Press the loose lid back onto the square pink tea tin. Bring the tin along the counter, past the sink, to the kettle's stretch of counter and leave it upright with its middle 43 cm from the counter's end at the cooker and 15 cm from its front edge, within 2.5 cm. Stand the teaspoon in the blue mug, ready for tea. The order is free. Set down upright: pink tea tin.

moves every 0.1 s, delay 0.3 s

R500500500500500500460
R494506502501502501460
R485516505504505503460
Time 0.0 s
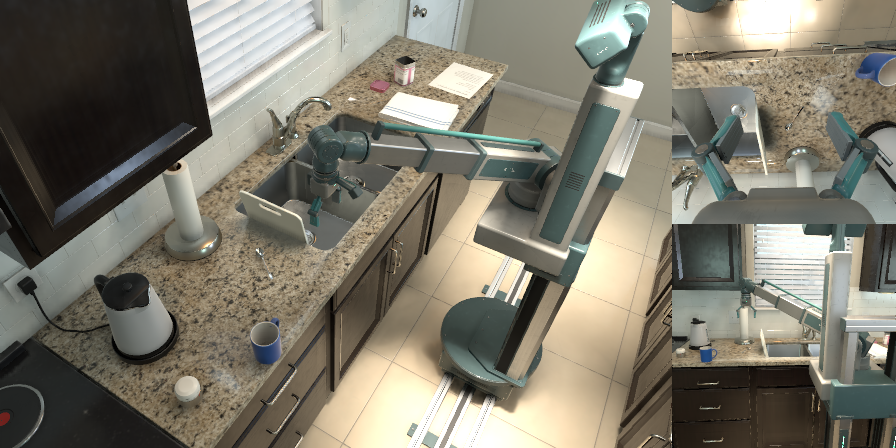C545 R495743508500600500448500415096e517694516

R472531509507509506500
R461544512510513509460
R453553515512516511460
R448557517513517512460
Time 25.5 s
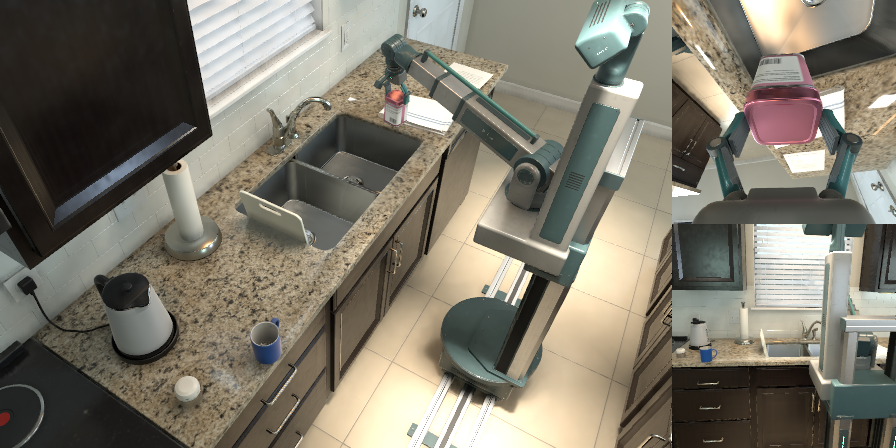C545 R560769696515598515430500572081e569719670

R470501415
R470502416499497500500
R469502416
R469502416499497501500
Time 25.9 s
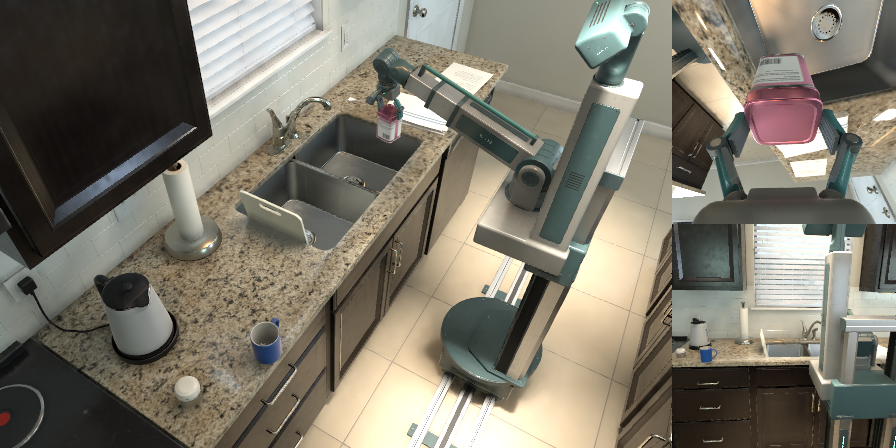C545 R551769669515598516428500570081e563720647

R469502415
R469502416499497501500
R469502416499497500500
R469502416
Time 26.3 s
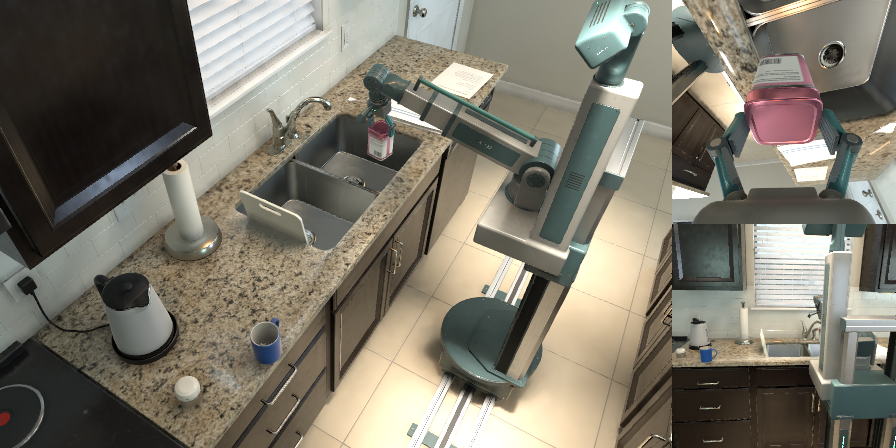C545 R542769643515598516426500568081e555721624

R469502415499498500500
R469502415499498500500
R468502415499497500500
R466503416
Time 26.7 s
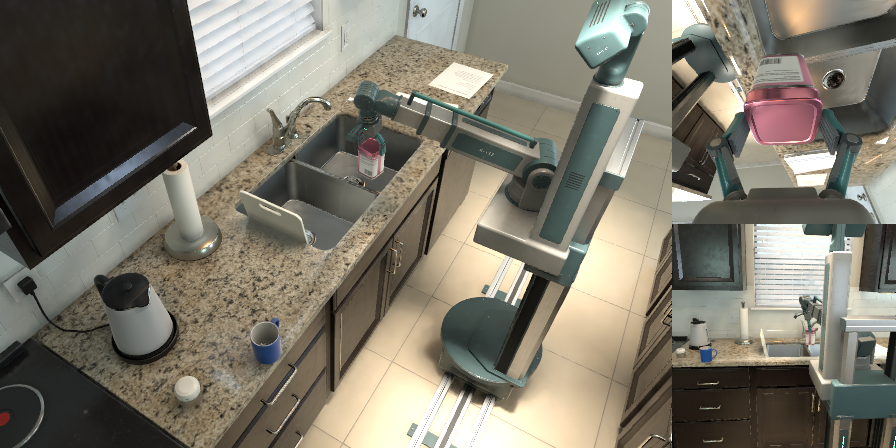C545 R532770617514598516424500565081e548721602

R465503417499497500500
R463504418
R461505419500497500500
R458505420500497500500
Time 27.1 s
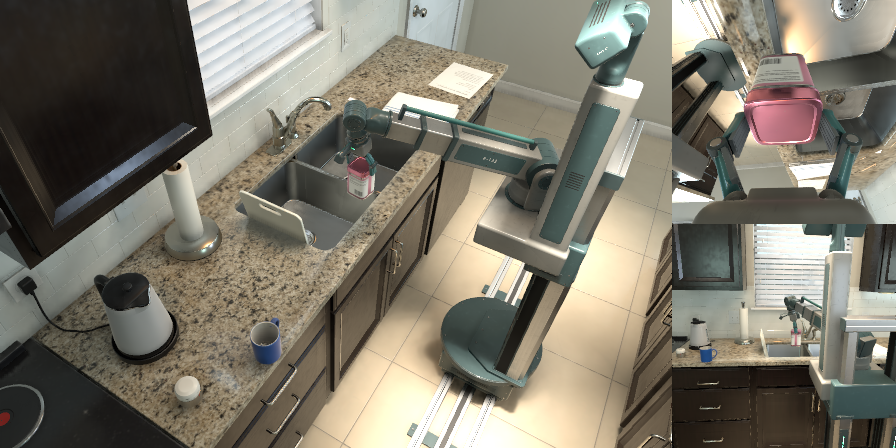C545 R522771590513598517423500563081e538722580

R456506421
R454507422499497501500
R452508423
R450509425499497500500
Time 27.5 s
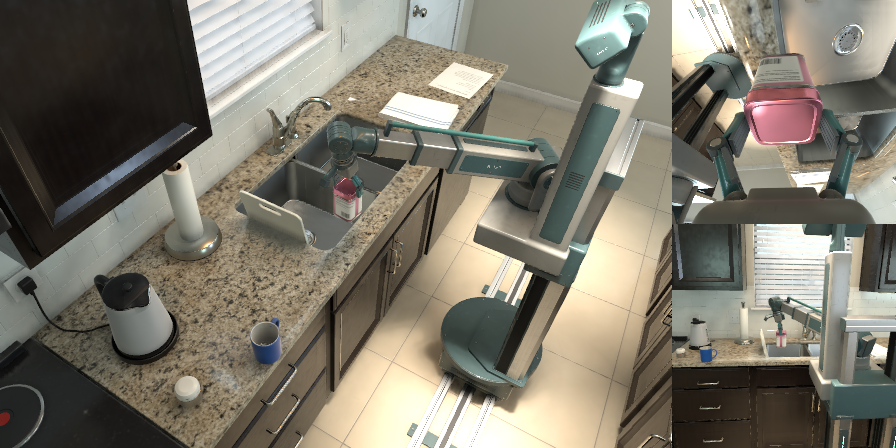C545 R510773565513598517421500561081e527723559

R448509427499497500500
R445510430500497500500
R443511432
R441511433500497500500
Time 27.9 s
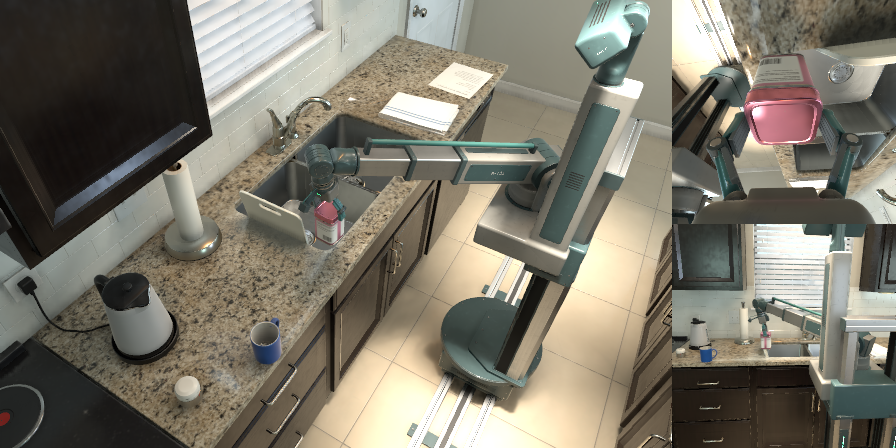C545 R495775541512598517419500559081e512724538

R440512434
R440513435499497501500
R440513435499497501500
R441513438
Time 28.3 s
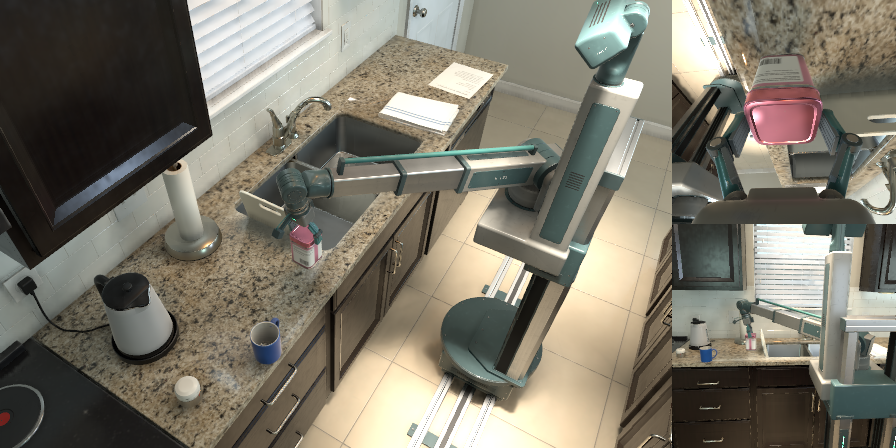C545 R477779520512598518418500557081e494727518

R445514441500498500500
R456519454500498500500
R470523468
R484523482
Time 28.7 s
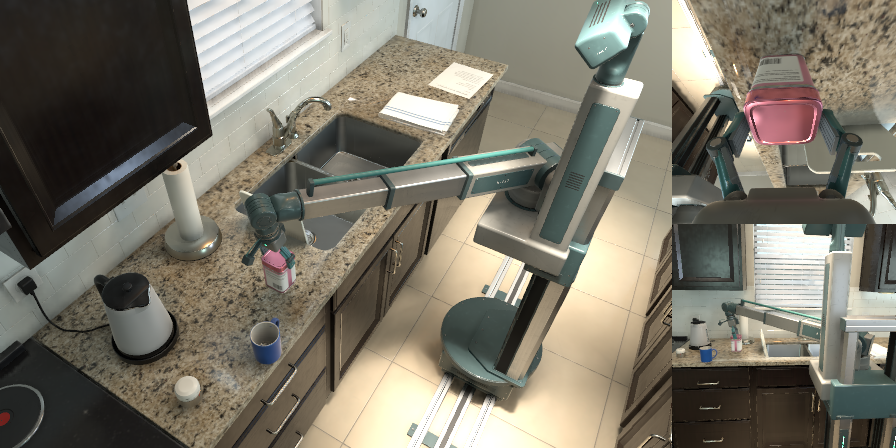C545 R458783500511598518416500554081e475730499

R493520491
hold
R499506499
hold
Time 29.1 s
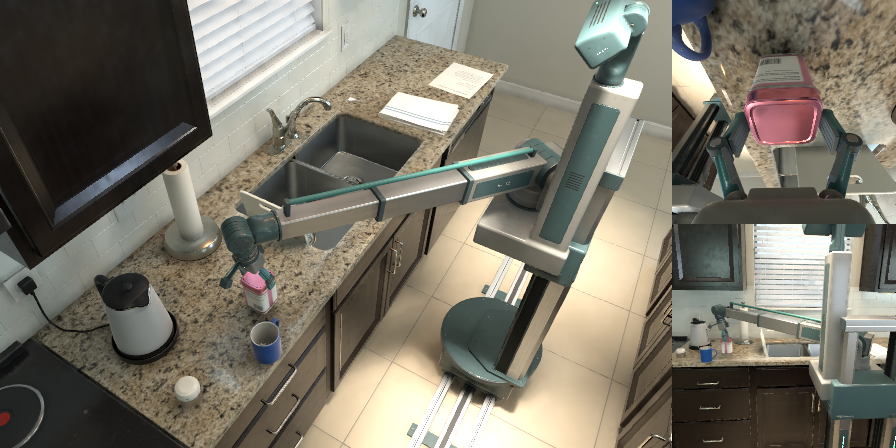C545 R446790487511598518415500553081e463736487

hold
hold
hold
R500500500500500500515
